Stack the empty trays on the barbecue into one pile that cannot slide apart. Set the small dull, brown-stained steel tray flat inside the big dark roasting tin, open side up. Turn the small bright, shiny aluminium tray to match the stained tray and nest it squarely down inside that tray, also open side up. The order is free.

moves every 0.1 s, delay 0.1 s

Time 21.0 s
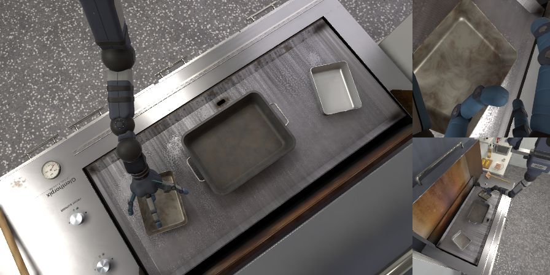C577 R457771255521578441405501469150t500391634i586500647m500588646r521500594e438699355

R500522500
R500514500
R499509500
R500504500
hold
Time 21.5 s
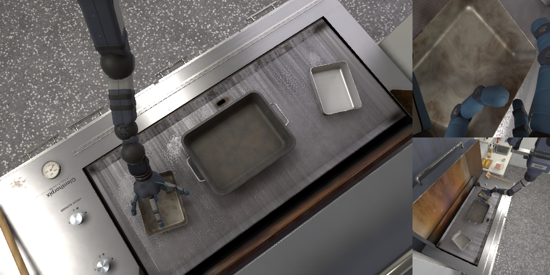C577 R457780255521578440405501469150t500391634i586500647m500588646r521500594e439697349

hold
hold
Rt500515510m500497500
Rt500519511m500498500
Rt500516509m500498500
Rt500510504m500496500
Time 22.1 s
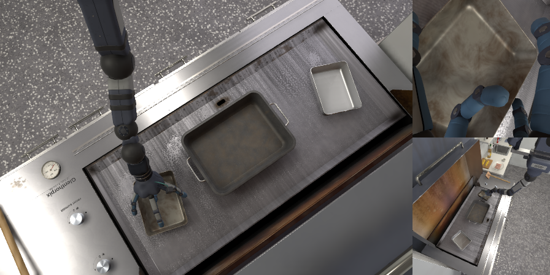C577 R457780255521578441405501469150t500405643i586500647m500586646r521500594e439697349

Rt500509503
Rt500510503m500495501
Rt500511502m500495501
Rt500511502m500494501
Rt500513501
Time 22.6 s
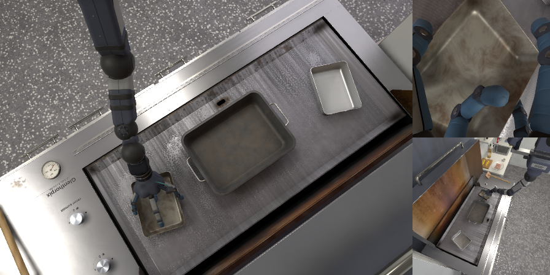C577 R457780255521578441405502469150t500417646i586500647m500582646r521500594e439697349

Rt500517501
Rt500521501
Rt500525501
Rt500530500
R500497499
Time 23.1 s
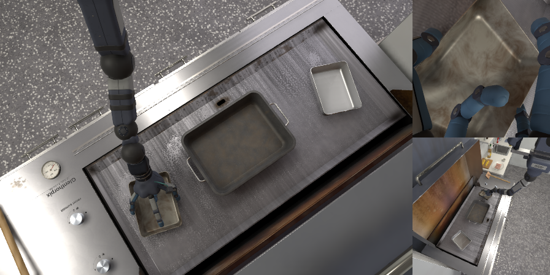C577 R457781255521578441405502469145t500430646i586500647m500591642r521500594e439697349

R500494499
R500489500t500503501
R500484500t500504501
R500476500t500505501
R500470500t500511501
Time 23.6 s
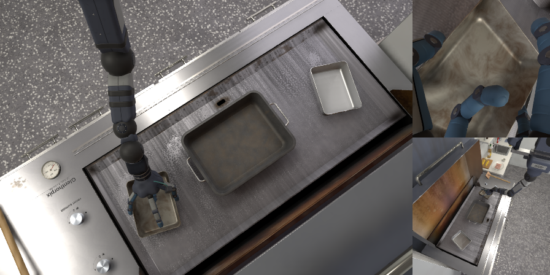C577 R457775255521578441405501469146t500431646i586500647m500593641r521500594e439698352

R500473500t500516501
R500481499t500521500
R501489499
hold
hold
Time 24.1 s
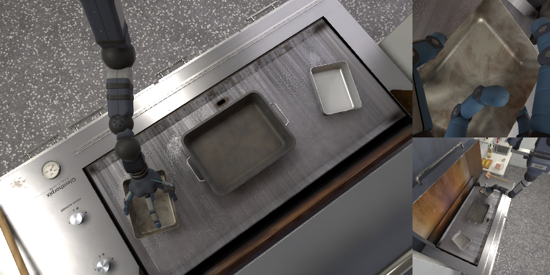C577 R457764255520578441405501469145t500435646i586500647m500596640r521500594e438699356

hold
R504491500
R510483502
R524484507500498500500
R537490512500497500500
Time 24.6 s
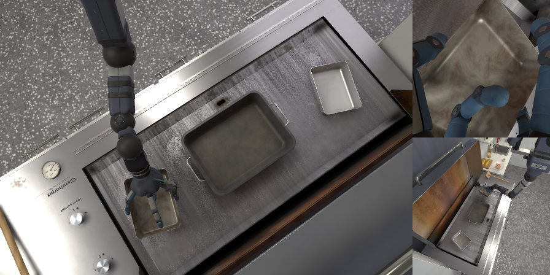C577 R460760256521578441405501469145t500435646i586500647m500596639r521500594e439699358

R545494516500496500500
R548498519500495500500
R549500522499495499500
R548499524499495499500
R546500528500495500500
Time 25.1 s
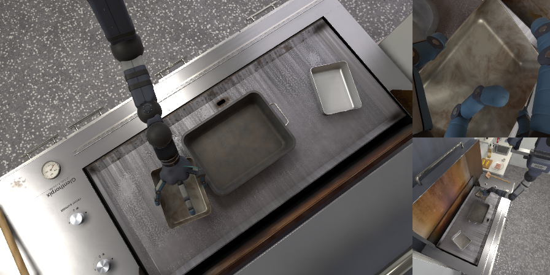C577 R485758266526577442408502461145t500435646i586500647m500596639r521500594e443700363

R545500529500495500500
R544500531499495499500
R542499533499495499500
R540500536500495500500
R539500537500495500500
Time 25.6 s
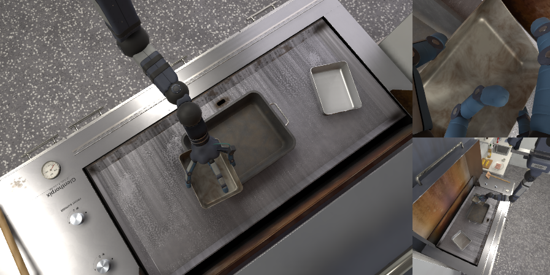C577 R509758282532577444412502453145t500435646i586500647m500596639r521500594e447701368

R537500539500495499500
R534500541500495499500
R530502540500495500500
R527504537500495500500
R520507529500496500500
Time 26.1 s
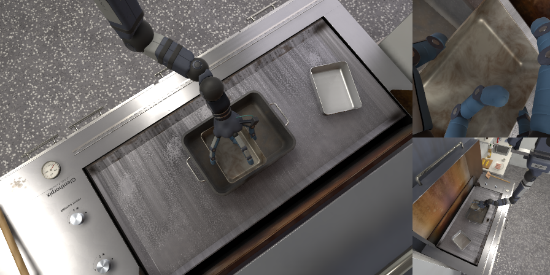C577 R528759304537576447416502445145t500435646i586500647m499596639r521500594e451701372

R513509520
R506506510500499500500
hold
hold
hold
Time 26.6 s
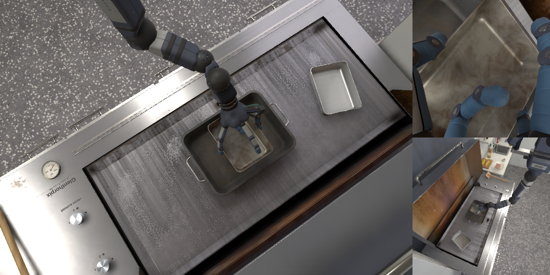C577 R533762311538576448418502443145t500435646i586500647m499596639r521500594e453701374

R501507500501499500500
R501516500
R500522500
R499524500
R500523500
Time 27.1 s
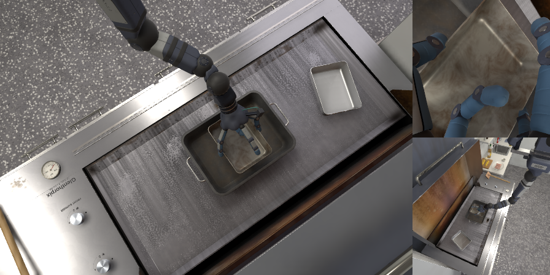C577 R533770311539577449418503442145t500435646i586500647m499596639r521500594e454700373

R500520500
R500515500
R499511500
R500507500
R500504500
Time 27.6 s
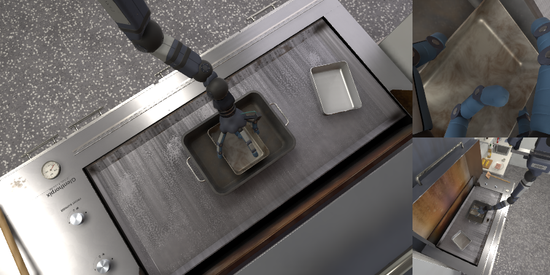C577 R533779311539576449418503442145t500435646i586500647m499596639r521500594e457699371

R500502500500500501500
hold
hold
hold
Rt500497502m500509495
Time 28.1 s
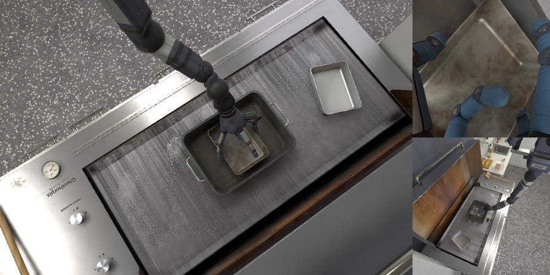C577 R533779311538577449418502442145t500435646i586500647m499596639r521500594e458699371

Rt500501503m500511494
Rt500504504m500511494
Rt500503503m500506496
Rt500498502m500501499
Rt500489499m500498501
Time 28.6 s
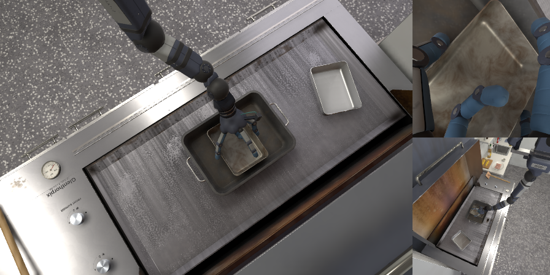C577 R533779311538577449418502442150t500436651i586500647m499607633r521500594e458699371

Rt500480495
Rt500484496m500501500
Rt500490498
Rt500496500
Rt500496500m501500501
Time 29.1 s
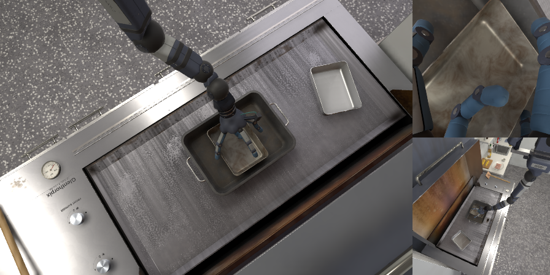C577 R533779311538577449418502442150t500416647i586500647m499608633r521500594e458699371

Rt500494499
Rt500496499
R500495500
R500488501t500501500
R498476503
R497465505
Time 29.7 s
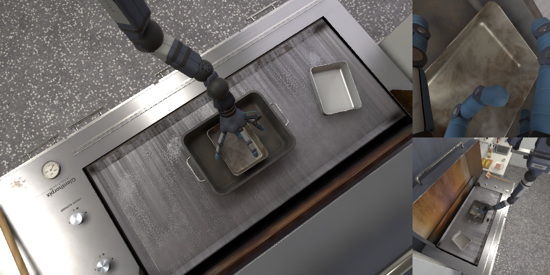C577 R533777311538577449418502442150t500411646i586500647m500607634r521500594e457699371

R495459508
R493460510
R493468511
R494478509500500500500
R497488505
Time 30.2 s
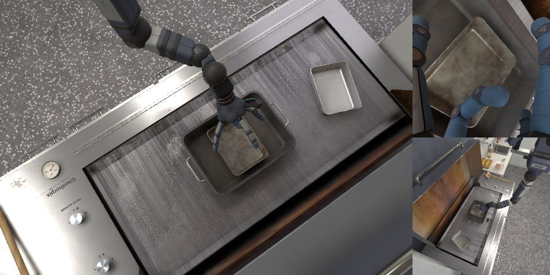C577 R530757316539577449419502442150t500412646i586500647m500607634r521500594e448701376

hold
hold
hold
B500501500
B500505500
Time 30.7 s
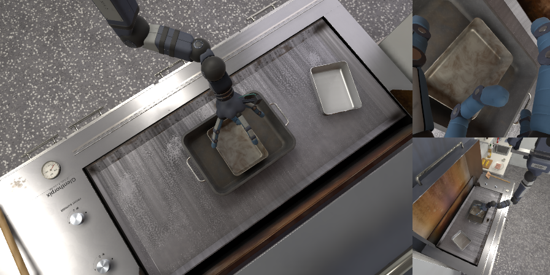C577 R529754317539577449419502442150t500412646i586500647m500607634r521500594e448701376

B500512500
B500520500
B500528500
B500536501
B500544501
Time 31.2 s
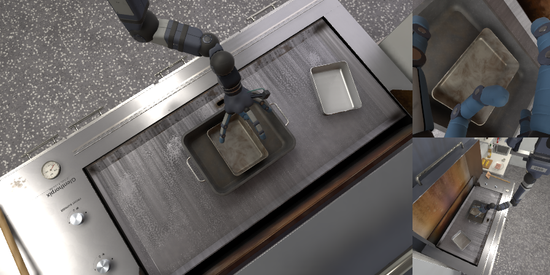C577 R537754322539577449419502442150t500412646i586500647m500607634r521500594e454701381

B499550500
B499556500
B500560501
B500564501
B500567500
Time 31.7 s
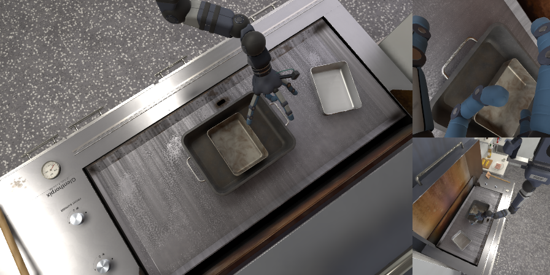C577 R562754339539577449419502442150t500412646i586500647m500607634r521500594e477701396

B500570500
R500500500 B500571501
B499571501
B499570501
B500568501
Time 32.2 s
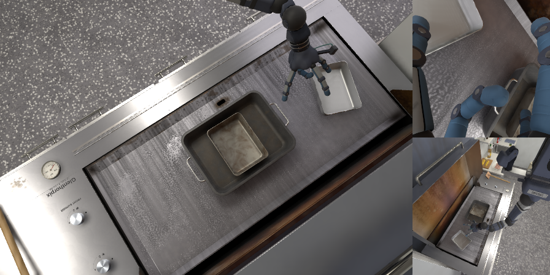C577 R593754361539577449419502442150t500412646i586500647m500607634r521500594e508701417

B500565501
B500561500
B499556500
B500551500
B500544501
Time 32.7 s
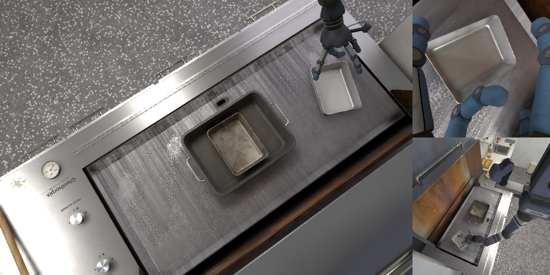C577 R621754379539577449419502442150t500412646i586500647m500607634r521500594e537701436

B500537501
B499530500
B500522500
B500514500
hold
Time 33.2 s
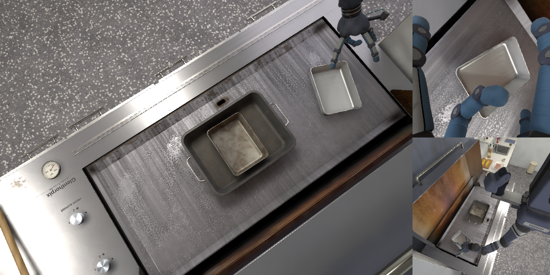C577 R635754389539577449419502441150t500412646i586500647m500607634r521500594e553701447

hold
hold
hold
hold
R498500496500503500500
R496500491500506500500
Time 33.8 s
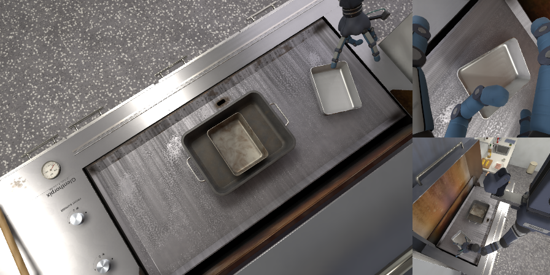C577 R636755389539577449419502441150t500412646i586500647m500607634r521500594e554701448

R494500486500509500500
R491500482499512501500
R489500479499514501500
R489499478499515501500
R488500478500515501500
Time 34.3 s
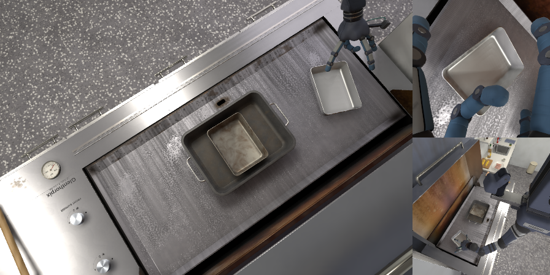C577 R631755381529577443410502457150t500412646i586500647m500607634r521500594e559701446

R489501481500514501500
R490503485499511501500
R494503489499508501500
R496502494
R499500498500501500500
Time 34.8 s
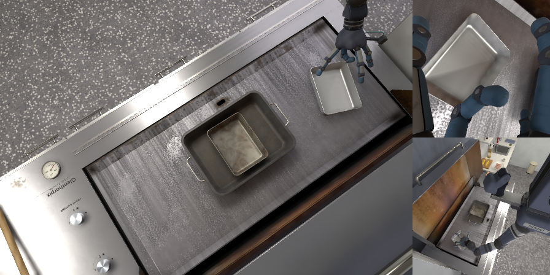C577 R625755372514576437402500478150t500412646i586500647m500607634r521500594e567699443

hold
hold
R501507496
R502515490
R502523485
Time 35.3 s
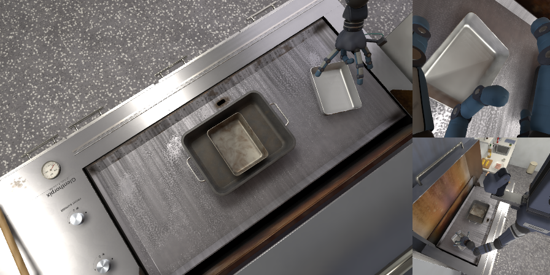C577 R625757371513576437402500479150t500412646i586500647m500607634r521500594e567698443

R502530485
R502536489500499500500
R501537495
R500531499
R500523501
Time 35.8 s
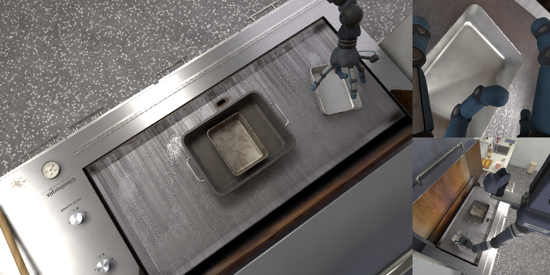C577 R626773364513576437402499479150t500412646i586500647m500607634r521500594e572696438

R500515501
R500509500
hold
hold
hold
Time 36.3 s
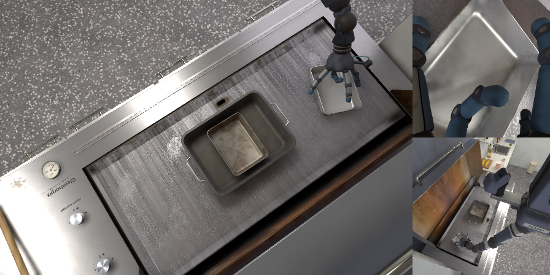C577 R626781364514576437402500479150t500412646i586500647m500607634r521500594e576694435

hold
Rt500505500m500487508
Rm500485509
Rt500506500m500485509
Rt500509500m500484507
Rt500511501m500484507
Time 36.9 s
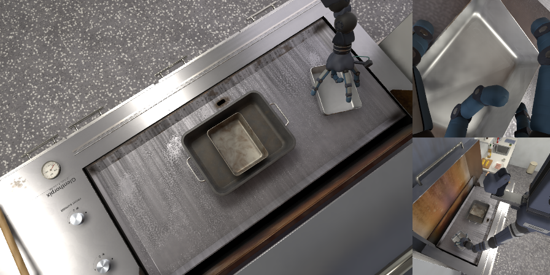C577 R626781365514576437402500478150t500418647i586500647m500593643r521500594e576694435

Rt500513500m500484506
Rt500516499m499484505
Rt500518500
Rt500522500
Rt500522502
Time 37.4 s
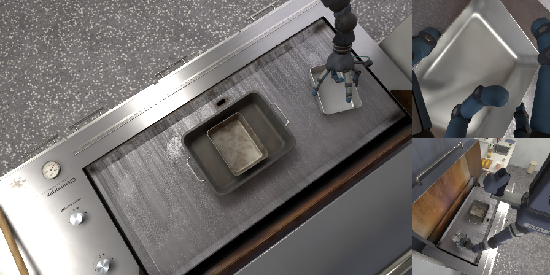C577 R626781365514577437402500478147t500427645i586500647m500590644r521500594e576694435

Rt500520504m500481507
Rt500513505
hold
R500499500
R500497500
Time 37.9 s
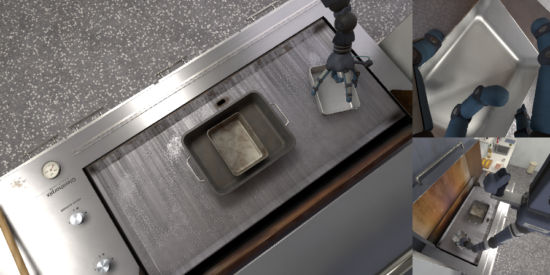C577 R626780365514576437402500478148t500430648i586500647m500594642r521500594e576694435

R500491500
R500485500
R500477500
R500470500
R500467500
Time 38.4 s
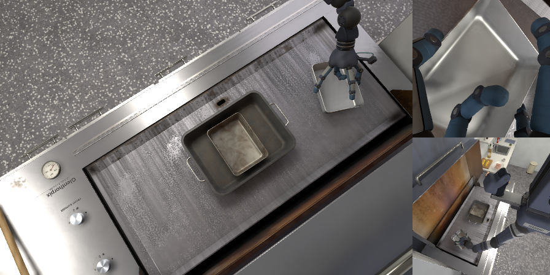C577 R626772365514577437402500478148t500429648i586500647m499593643r521500594e572696437

R500469500500500500500
R501474499
R500482499
R500491499
R500497500
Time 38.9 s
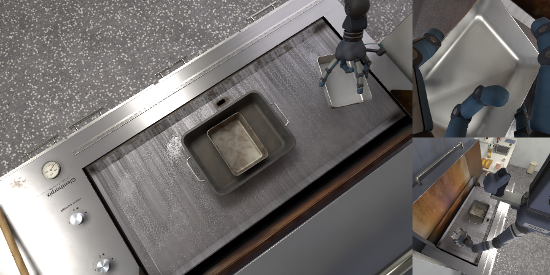C577 R626759364514577437402500478148t500429648i586500647m499593643r521500594e569698440

hold
hold
B500499500
B500494500
B499484500
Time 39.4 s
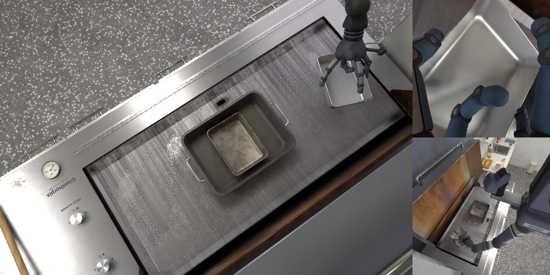C577 R626759364514577437402500478148t500429648i586500647m499593643r521500594e569698440

B498472500
B497461500
B497451501
B497444501
B497439501
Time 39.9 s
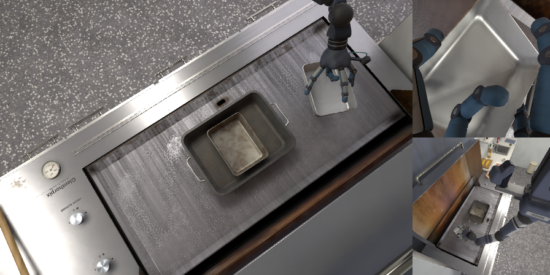C577 R609759355514577437402500478148t500429648i586500647m499593643r521500594e555698432

B496436501
B496434501
R500500500 B496435500
B496438500
B496444501
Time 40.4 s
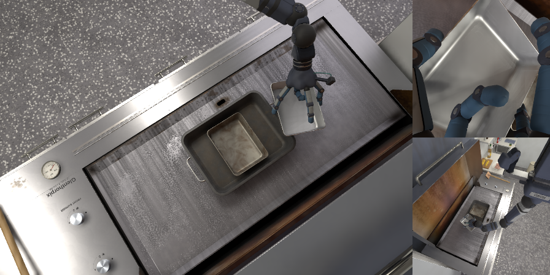C577 R579759337514576437402500478148t500429648i586500647m499593643r521500594e525698414

B497451501
B498460500
B498470500
B499481500
hold
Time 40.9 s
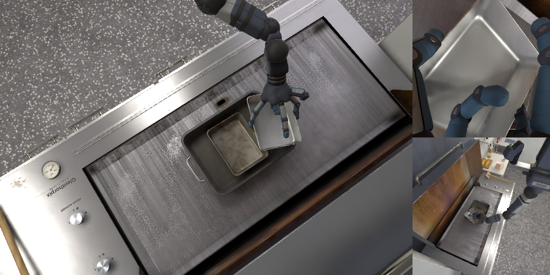C577 R560759326514577437403500478148t500429648i586500647m499593643r521500594e503698401

hold
hold
hold
hold
R494499496500498500500
